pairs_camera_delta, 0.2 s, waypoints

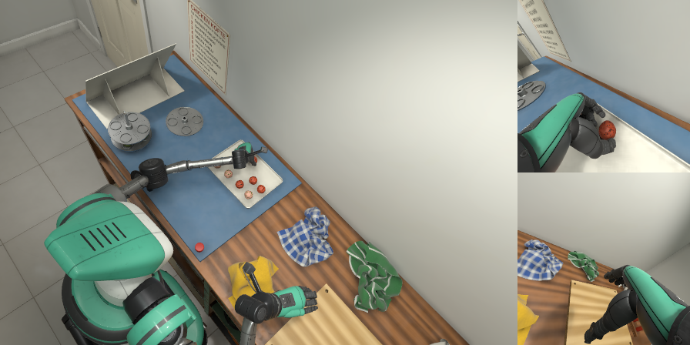R 96 374 1025, 10 46 89, 95 -29 5, 96, tips 15 -12 123, 21 106 124, 4 106 125, -13 107 122, -28 104 102. L -24 -65 1565, 30 41 86, 20 85 -48, 28, tips 15 -17 125, 15 -78 126, 6 -43 74, -10 -40 66, -21 -39 60. Base. Camera 1354, 13 -51 -85

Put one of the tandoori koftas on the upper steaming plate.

R: position x=+0 y=+0 z=+0 thumb thumb_x=+0 thumb_y=+0 thumb_z=+0 | L: position x=-1 y=+5 z=+8 rotation rx=+0.0 ry=+0.1 rz=+0.0 grip=-7 thumb thumb_x=+0 thumb_y=-5 thumb_z=+0 index index_x=+0 index_y=+6 index_z=+0 middle middle_x=+0 middle_y=+0 middle_z=-1 ring ring_x=+0 ring_y=+0 ring_z=+0 little little_x=+0 little_y=+0 little_z=-1 | base forward=+0 left=+0 turn_left=+0.0
